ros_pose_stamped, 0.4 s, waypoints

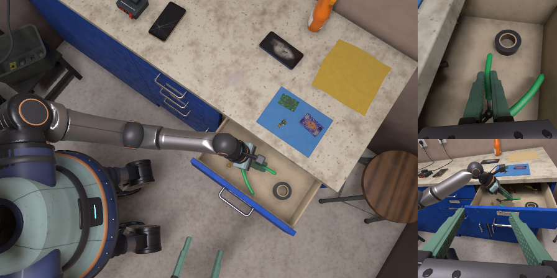R 406 -137 252, 43 82 -38, 80 -54 -26, 80. L 635 62 53, 57 -29 -77, -47 -88 -2, 10. Camera 439 -12 1061, 3 19 -98, 99 -16 0
right_pose: {position: {x: 0.4060, y: -0.1366, z: 0.2520}, orientation: {x: -0.762, y: -0.326, z: -0.433, w: 0.354}}
right_gripper: {position: 0.0800}
left_pose: {position: {x: 0.6353, y: 0.0620, z: 0.0533}, orientation: {x: 0.912, y: -0.231, z: 0.331, w: 0.075}}
left_gripper: {position: 0.0103}

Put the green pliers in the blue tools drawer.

right_pose: {position: {x: 0.4060, y: -0.1366, z: 0.2522}, orientation: {x: -0.762, y: -0.326, z: -0.433, w: 0.354}}
left_pose: {position: {x: 0.6351, y: 0.0624, z: 0.0134}, orientation: {x: 0.912, y: -0.231, z: 0.332, w: 0.075}}
left_gripper: {position: 0.0003}
